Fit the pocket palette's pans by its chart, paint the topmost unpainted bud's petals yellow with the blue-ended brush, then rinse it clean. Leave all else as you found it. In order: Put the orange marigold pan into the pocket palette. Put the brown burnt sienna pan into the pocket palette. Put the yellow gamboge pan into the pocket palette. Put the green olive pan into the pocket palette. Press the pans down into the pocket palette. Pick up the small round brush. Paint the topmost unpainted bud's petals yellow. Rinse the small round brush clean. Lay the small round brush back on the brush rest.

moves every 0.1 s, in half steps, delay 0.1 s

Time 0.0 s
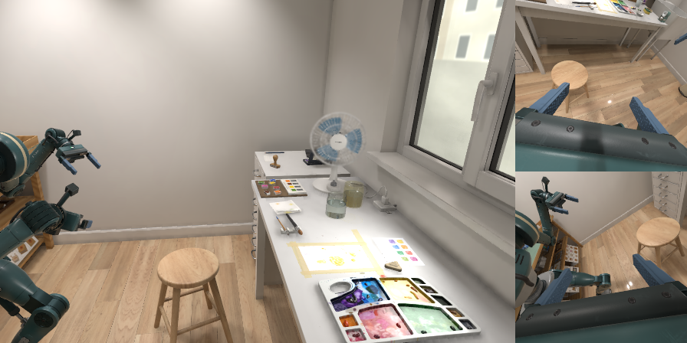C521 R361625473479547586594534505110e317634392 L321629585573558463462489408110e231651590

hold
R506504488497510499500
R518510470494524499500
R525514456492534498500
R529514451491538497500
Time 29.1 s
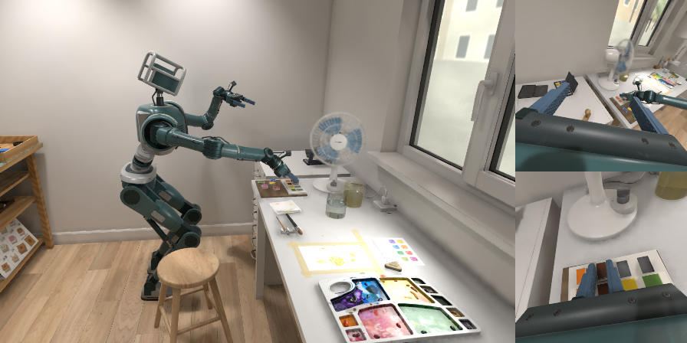C521 R553663653576564512516500401019e453608605 L489582747586524455454500411110e414624815

R500512500
R500514500
hold
hold
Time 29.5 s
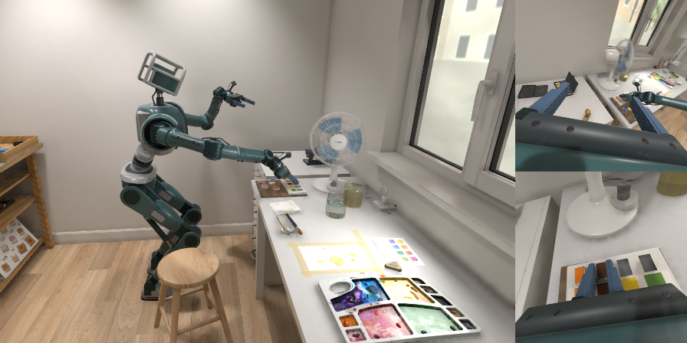C521 R553665653576564512516500401019e453609605 L489582747586524455454500411110e414624815

hold
R500506500500500500510
hold
hold
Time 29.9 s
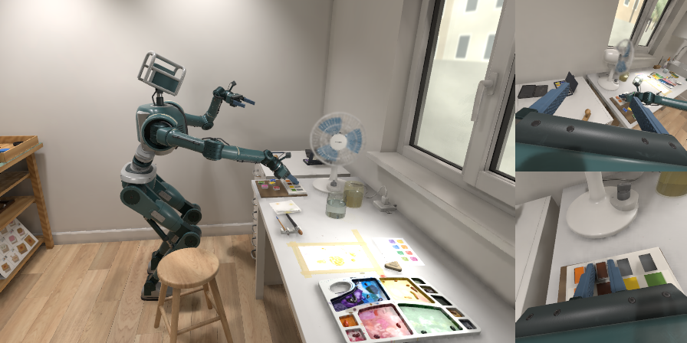C521 R553665653576564512516500401028e453609605 L489582747586524455454500411110e414624815

hold
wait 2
R494474499499498503500
R486450500499494503500
R461446503500482500500
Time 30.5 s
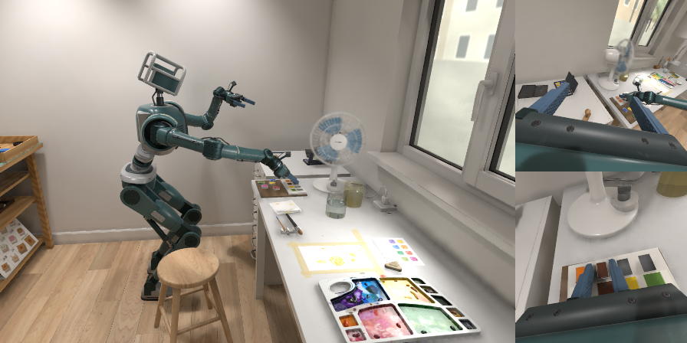C521 R553662653576564513516500401029e452608605 L489582747586524455454500411110e414624815

R431472506500468500503e461474440
R416488505500462500500e448480431
R410494506500460500500e446482435
R408498508500460500500
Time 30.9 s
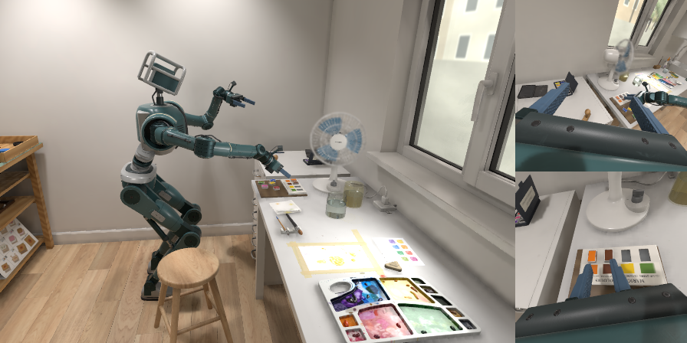C521 R539656654571564528537500407032e445603594 L489581747586524455454500411110e414623815

R414502506501462502500
R440516505501472502500
R468528503500484500503
R488526504
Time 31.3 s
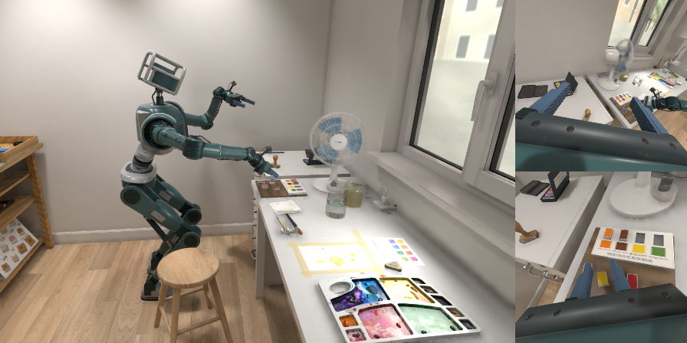C521 R524657655563564544557500418032e435601584 L489582747586524455454500411110e414623815

hold
hold
hold
hold
R500518500
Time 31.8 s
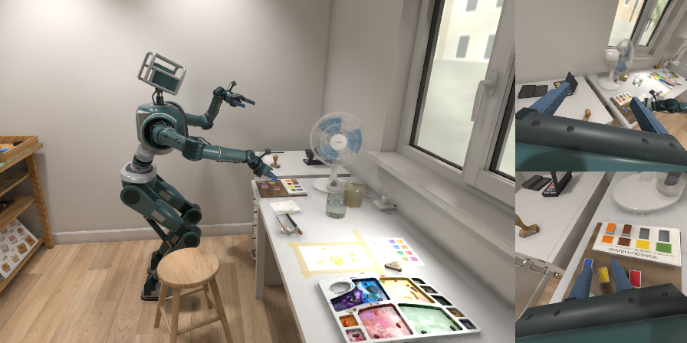C521 R523660655563564545558500419035e435603583 L489582747586524455454500411110e414623815

R498534501
R498536501
R499526503500498500500
hold
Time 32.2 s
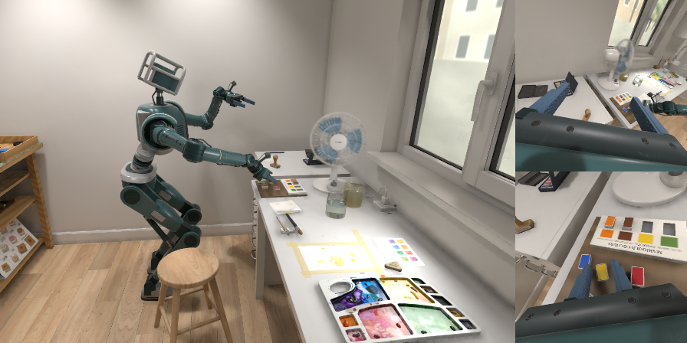C521 R523665655562564545558500419035e436605584 L489582747586524455454500411110e414623815

R500506500
hold
R500500500500500500474
R500500500
hold
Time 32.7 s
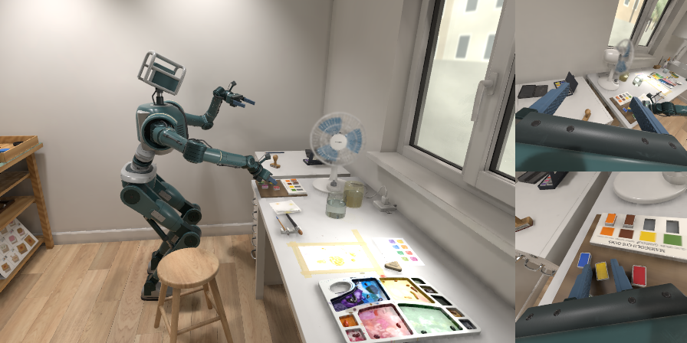C521 R523667655562564545559500419027e436605584 L489582747586524455454500411110e414623815

hold
hold
hold
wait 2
R502470499
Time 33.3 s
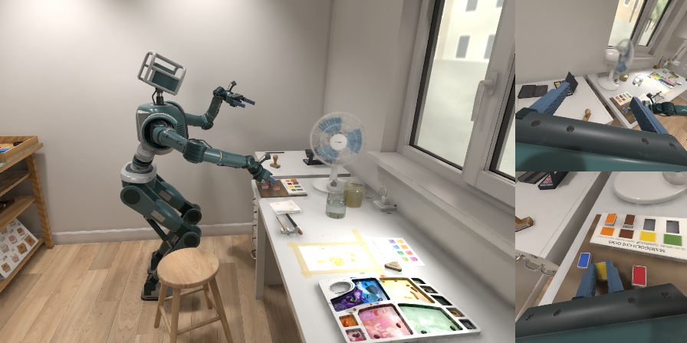C521 R523667655562564545559500419019e436605584 L489582747586524455454500411110e414623815

R508442497500502500500e497472495
R529438490500512500500e504472502
R554462480500524500500e519486521
R574484473500530500500
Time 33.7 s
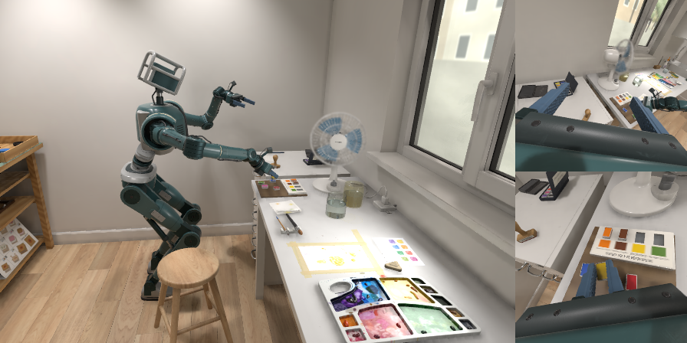C521 R527657654564564541554500416019e436601584 L489582747586524455454500411110e414623815

R579494470500534500500
R581502469500536500500
R582504468499536498500
R578512468499534498500
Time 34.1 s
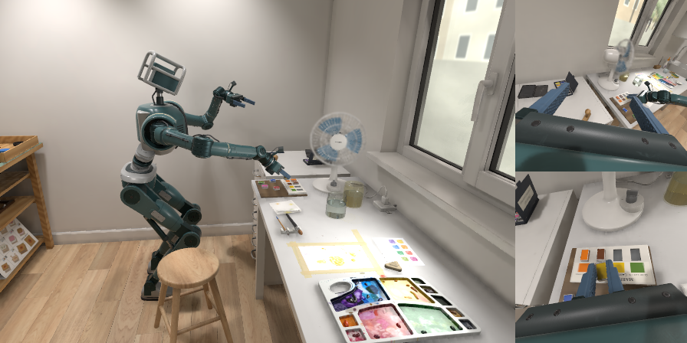C521 R543656648572565525533500406019e443602591 L489582747586524455454500411110e414623815

R568518472500530500500
R544530482500518500500
R517532493e514514520
R502524499499502498500e506504508
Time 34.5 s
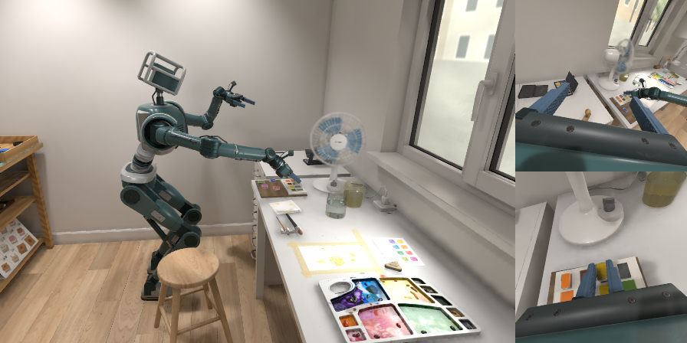C521 R555661643575565513516500401019e450606601 L489582747586524455454500411110e414623815

Re501502502
R500500500
hold
hold
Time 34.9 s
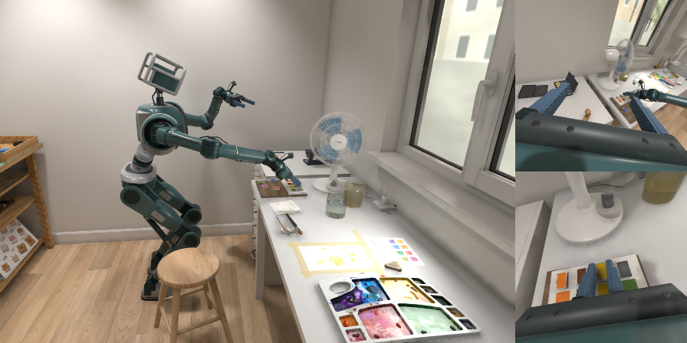C521 R555663643576564512516500401019e451607601 L489582747586524455454500411110e414624815

hold
R500502500
R498504501
R498506501
R500508500
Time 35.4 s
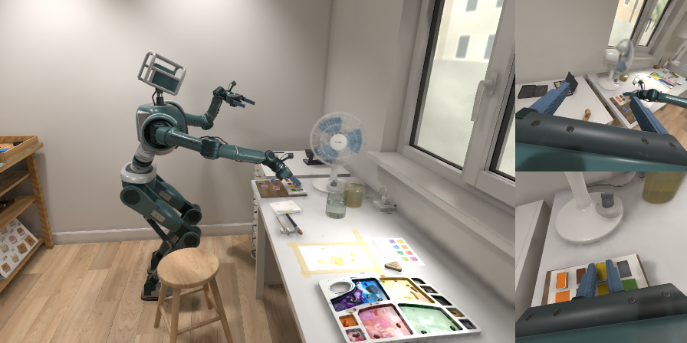C521 R555663643576564512516500401019e451607601 L489582747586524455454500411110e414623815

R500512500
R500514500
R498512501
hold
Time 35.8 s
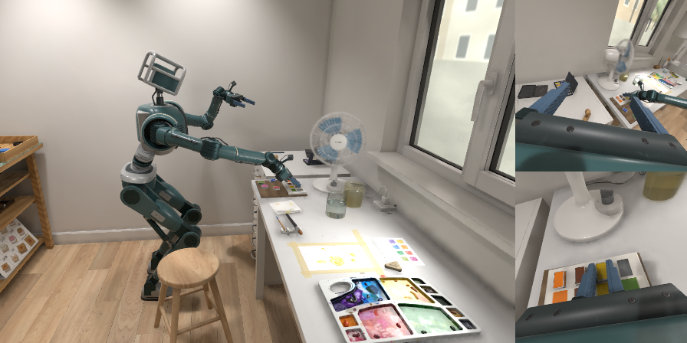C521 R555665643576564512516500401019e451608602 L489582747586524455454500411110e414624815

hold
R500504500501500502510
hold
hold
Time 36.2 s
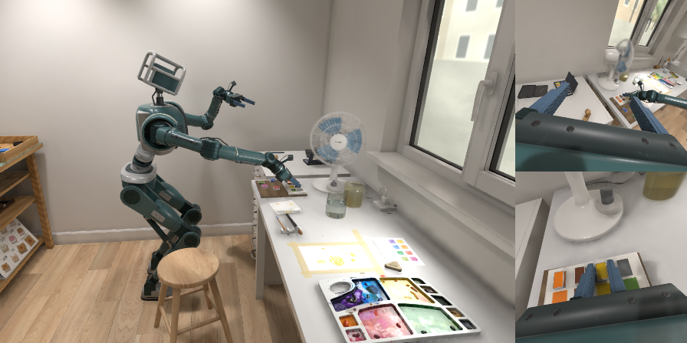C521 R555665643576564512516500401027e451608602 L489582747586524455454500411110e414624815

hold
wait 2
R496476501
R486450505500502500500
R456448513500506500500
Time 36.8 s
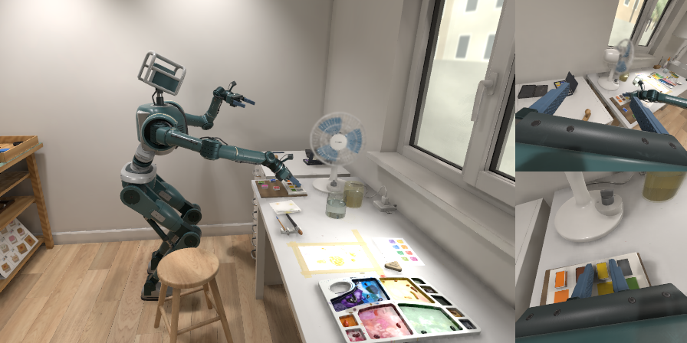C521 R554662643576564512516500401029e450607601 L489582747586524455454500411110e414624815

R422472520500512500503e474482462
R401486525500516500500
R396492528500518500500
R394498529500518500500
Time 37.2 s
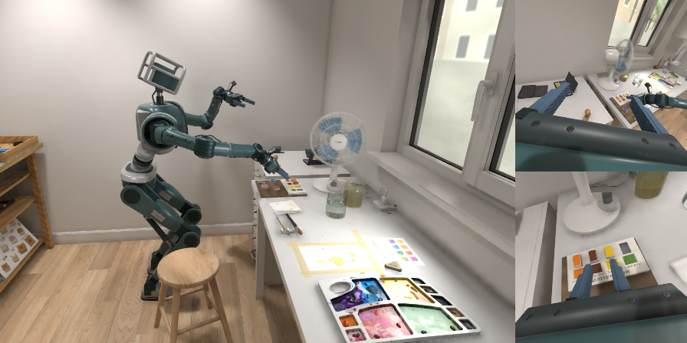C521 R538656648577564506507500400032e445603594 L489581747586524455454500411110e413623815

R394498529500518500500e486500483
R394498527500516500500
R400502528498516501503
R432516518501512502500
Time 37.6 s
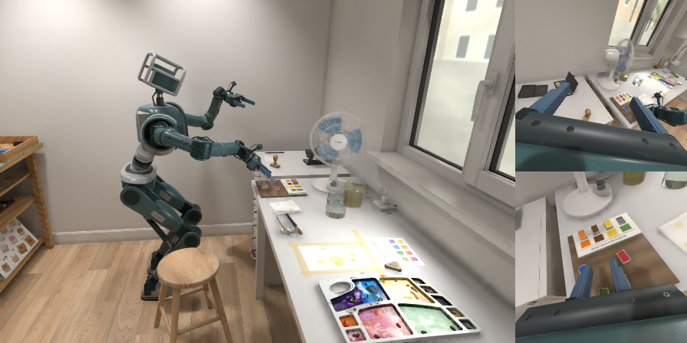C521 R516655653577564496495500400032e442604590 L489582747586524455454500411110e414624815

R466530511501506502500
R489526502
hold
hold
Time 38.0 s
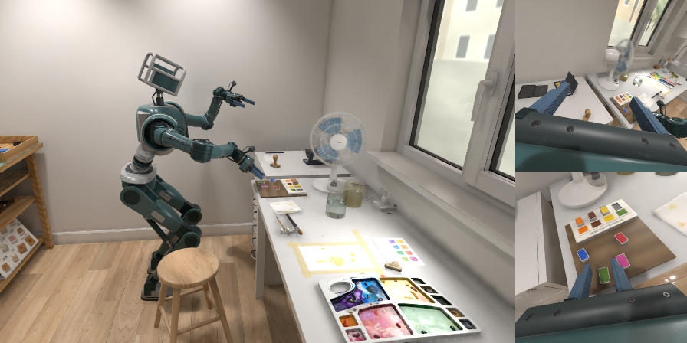C521 R509659655576564493491500400035e442607590 L489582747586524455454500411110e414624815

hold
hold
R500518500
R500534500
R498538501
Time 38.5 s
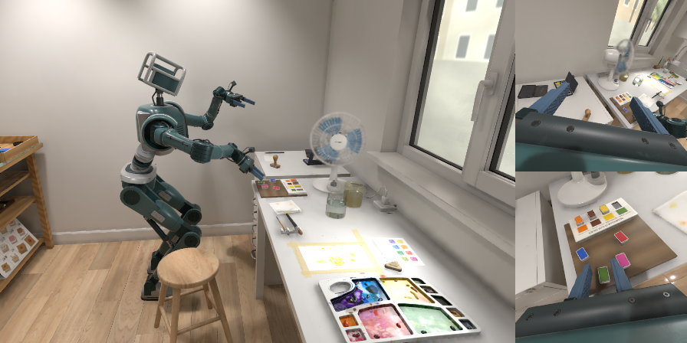C521 R509663655576564493491500400035e442608591 L489582747586524455454500411110e414624815

R499526503
R500514500
hold
R500502500
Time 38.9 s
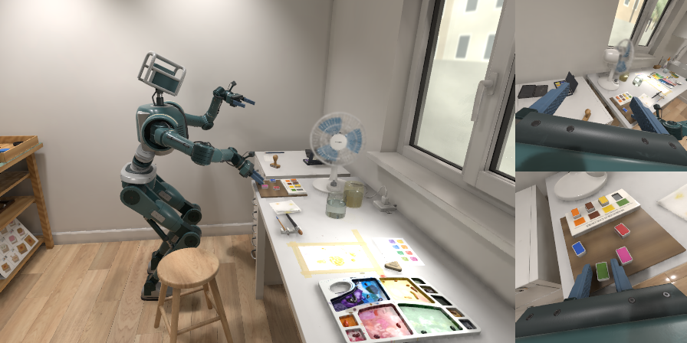C521 R509666655576564493491500400035e443610591 L489582747586524455454500411110e414624815

R500500500500500500474
R500500500
hold
hold
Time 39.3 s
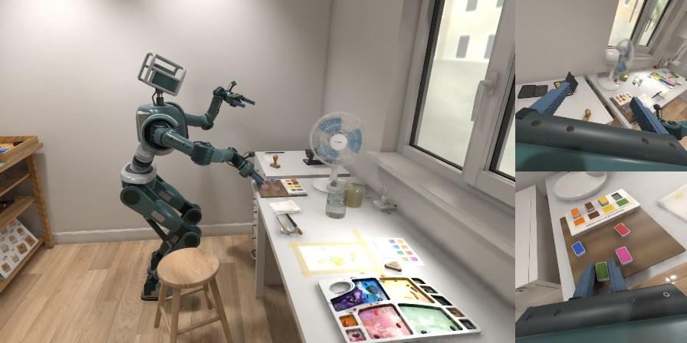C521 R509666655576564493491500400020e443610591 L489582747586524455454500411110e414624815

hold
hold
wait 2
R502468499e499476496
R508440497500498500500
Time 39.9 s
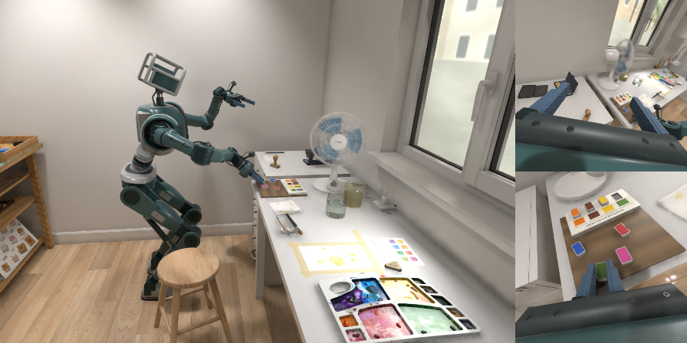C521 R509666655576565493491500400019e443610591 L489582747586524455454500411110e414624815

R535440483500494500500
R563464471500490500500
R586484460500488500500
R591494456500486500500
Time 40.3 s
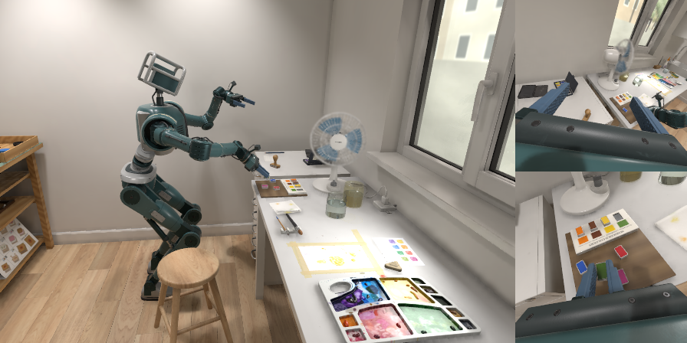C521 R521656650576565498497500400019e441604589 L489582747586524455454500411110e414624815

R593500455500486500500e506490505
R593500455501486497500
R594500457501486497500
R593504455500486500500
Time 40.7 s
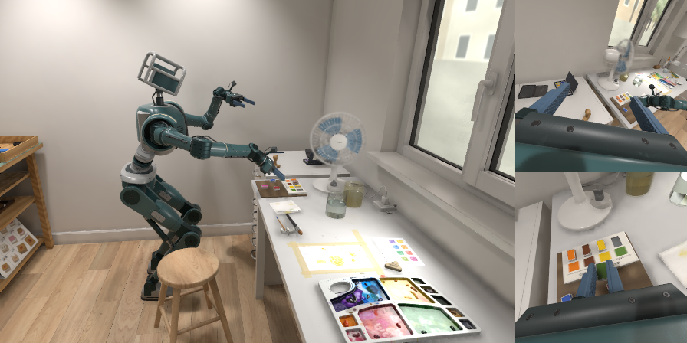C521 R540656641577564505507500400019e443603591 L489582747586524455454500411110e414624815

R591510456500486500500
R583516462500486500500
R552528476
R520534491e514510520
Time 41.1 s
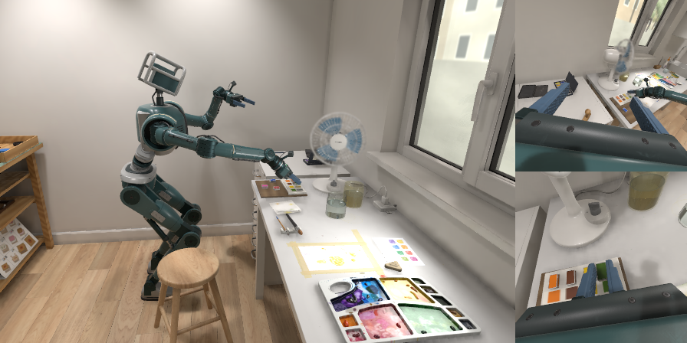C521 R556659634575565512516501401019e448605598 L489582747586524455454500411110e414624815

R503528498499500498500
hold
hold
hold
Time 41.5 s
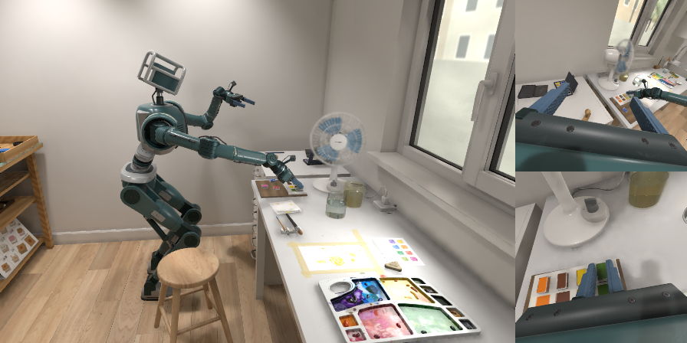C521 R557662633576564512516500401019e449606599 L489582747586524455454500411110e414623815

hold
R498500501
R498502501
R498506501
R500510500
R500514500
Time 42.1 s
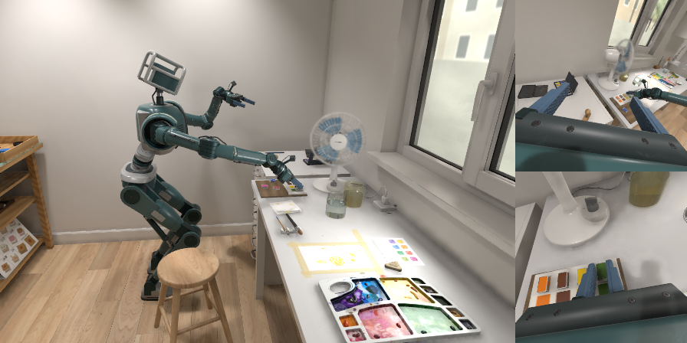C521 R556663633576564512516500401019e449606599 L489582747586524455454500411110e414623815

R500514500
hold
hold
hold
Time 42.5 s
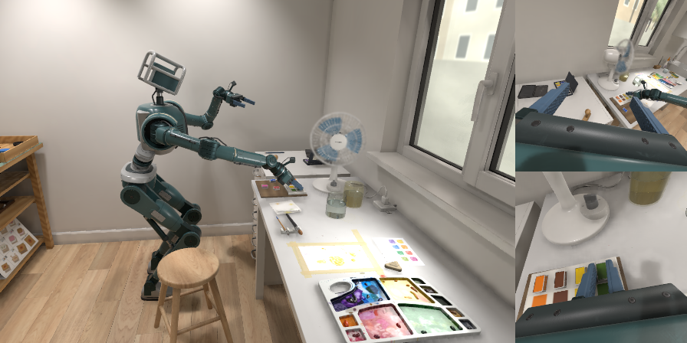C521 R557665633576564512516500401019e449607599 L489581747586524455454500411110e414623815

R497506499501500502510
hold
hold
R500504500498500501500
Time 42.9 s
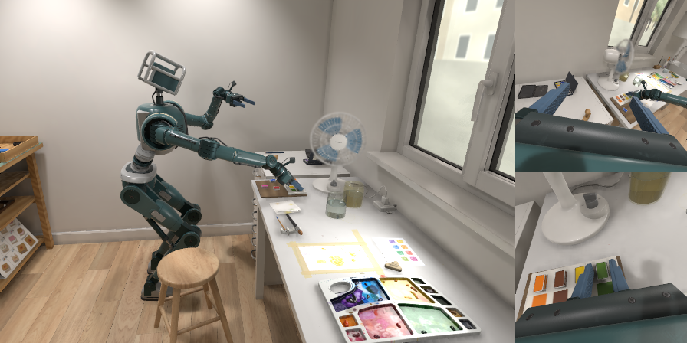C521 R556665633576564512516501401029e449607599 L489582747586524455454500411110e414623815

hold
hold
hold
R499474498
R496444498500500500508
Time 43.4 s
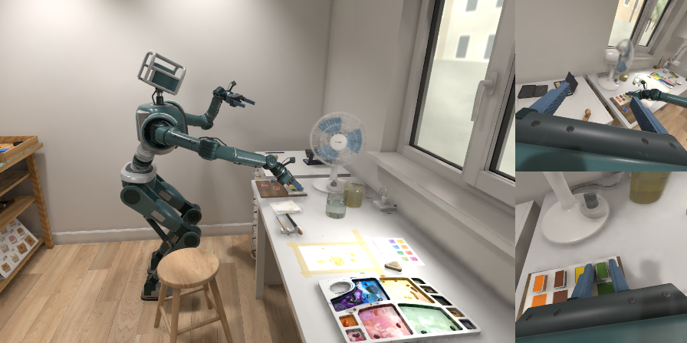C521 R556665634576564512516500401029e449607599 L489582747586524455454500411110e414623815

R486416497
R470412499500500500518
R456408499500498500500
R445410504502494499515e457460455
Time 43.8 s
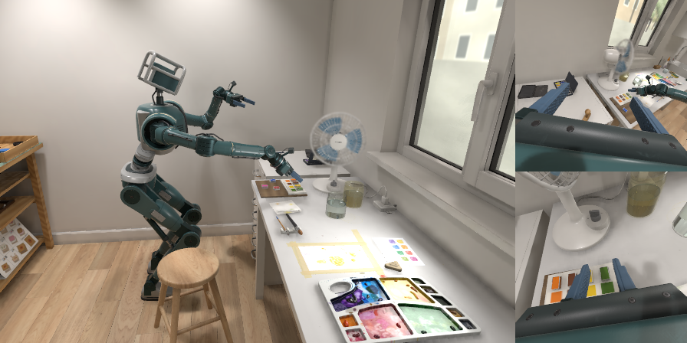C521 R553651633576564512516500401046e446601594 L489582747586524455454500411110e414623815

R437414514502486496500
R431418526502480496514
R426424537504474495500
R423426543504470495513
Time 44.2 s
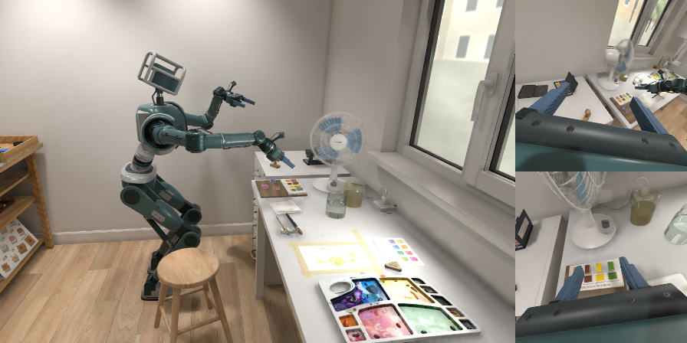C521 R541632635576562519524500403069e436594584 L489582747586524455454500411110e414623815

R421430545503470493500
R420428546504470492512
R420430546504470492500
R420428546504468492512
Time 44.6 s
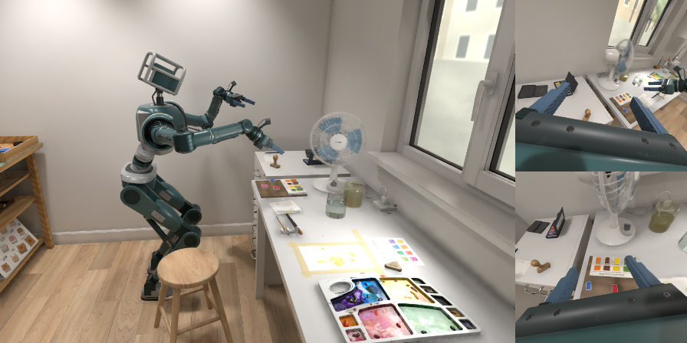C521 R524617644574557536543501410091e426593577 L489582747586524455454500411110e414623815

R421428545504468492500
R423430543505470494509e468488486
R430438539504474495500e475492488
R446452530502480496500e485498493
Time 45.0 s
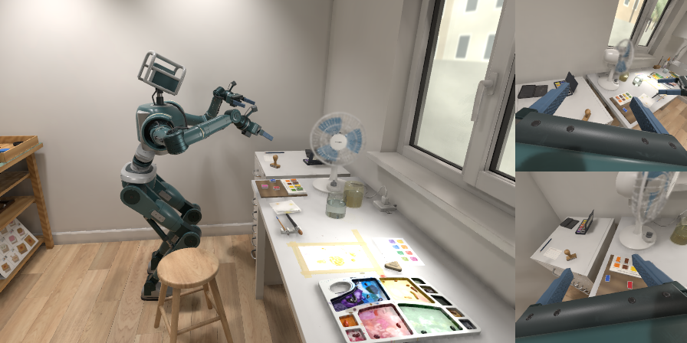C521 R506601654566552554563501422110e417592573 L489582747586524455454500411110e414623815

R471476518501488497500e493498497
R490490507502494499500
hold
hold
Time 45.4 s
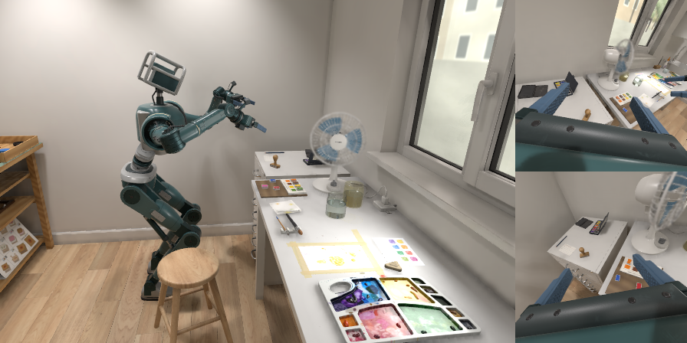C521 R500596657563550559569500427110e417591572 L489582747586524455454500411110e414623815

B499500500
B495499496
B488497489
B479495480
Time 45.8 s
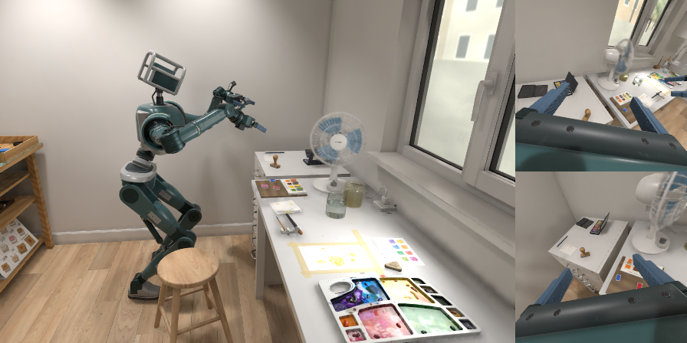C521 R500596656563550559569500427110e415591572 L489582747586524455453500412110e413623814

B470492472
B462490464
B455489457
B448488450
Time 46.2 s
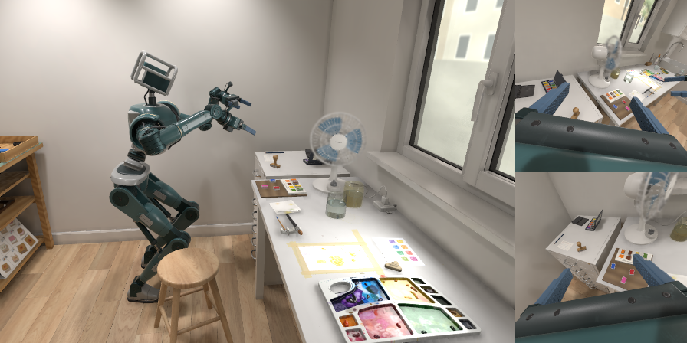C521 R482596639568550553562500421110e386591561 L480582730581524447446500416110e410623802

B442487445
B437486441
B433486438
B430485435
